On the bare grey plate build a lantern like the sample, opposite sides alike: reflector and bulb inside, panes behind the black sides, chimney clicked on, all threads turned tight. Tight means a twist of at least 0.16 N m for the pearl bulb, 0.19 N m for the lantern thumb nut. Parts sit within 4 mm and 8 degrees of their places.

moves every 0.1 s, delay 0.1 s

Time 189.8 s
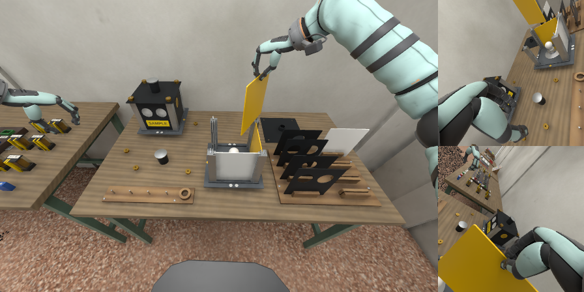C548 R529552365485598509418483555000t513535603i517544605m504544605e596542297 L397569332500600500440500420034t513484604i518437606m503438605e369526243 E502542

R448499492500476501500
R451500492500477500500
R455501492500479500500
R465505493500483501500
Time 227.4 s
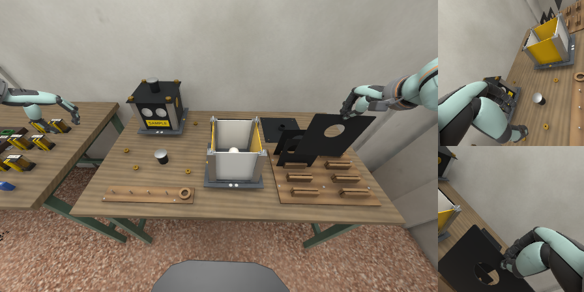C548 R587568339501598517503483598000t513535604i518543605m503543605e630532248 L397569333500600500440500420034t513484604i518437606m503438605e369526243 E502542

R500489499
hold
hold
R500498499
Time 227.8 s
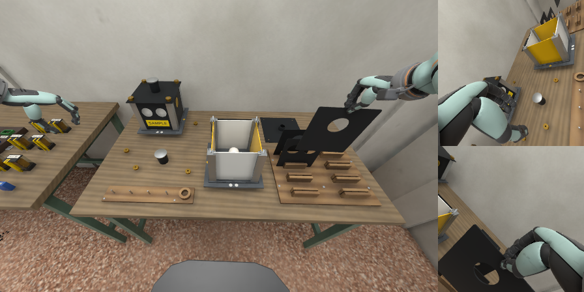C548 R587562339501598517503483598000t513535604i518543605m503543605e629531248 L397569333500600500440500420034t513484604i518437606m503438605e369526243 E502542

R499497499
R495494500500498500500
R489490501500494500500
R478484504500489500500
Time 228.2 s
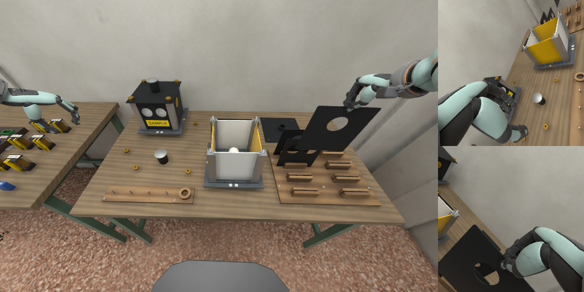C548 R585561340500599517501483598000t513535604i518543605m503543605e629531249 L397569333500600500440500420034t513484604i518437606m503438605e369526244 E502542

R467479506500484500500e493500523
R458479508500479500500e490500529
R452482509500476501500
R449487510500475501500
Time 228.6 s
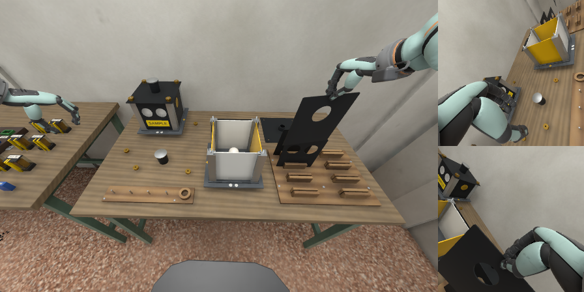C548 R572554343497599516479483596000t513535604i518543605m503543605e626531258 L397569333500600500440500420034t513484604i518437606m503438605e369526244 E502542

R449493510500475500500
R448496510501474500500
R448497510501474501500
R448498510500475501500
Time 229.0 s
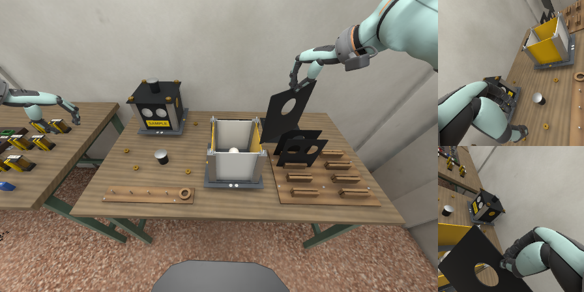C548 R547551348490599513440484578000t515535604i518543605m503542605e618535275 L397569333500600500440500420034t513484604i518437606m503438605e369526243 E502542

R448499510500475500500t504539472
R448498510501474500500
R448498510501474501500
R448498510501474501500
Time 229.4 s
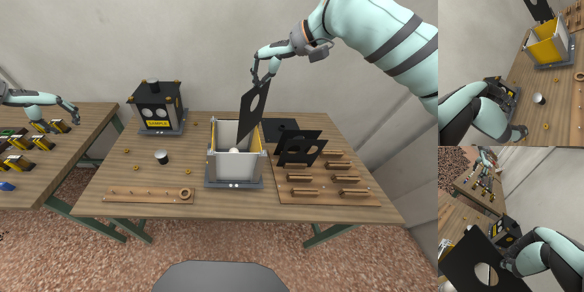C548 R526551353487599509417484554000t514535604i518543605m503542605e602539292 L397569332500600500440500420034t513484604i518437606m503438605e369526243 E502542

R449498511501475500500
R452500510501476500500
R456502508501478500500
R466505506501483500500
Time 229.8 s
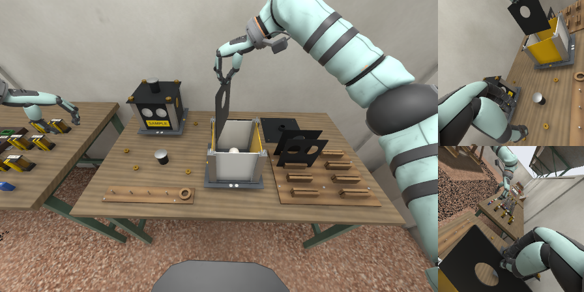C548 R503551358484599503403484518000t514535604i518543605m503542605e577540304 L397569332500600500440500420034t513484604i518437606m503438605e370526243 E502542

R477508504501488500500
R488509501501494500500
R497508499501498500500
hold
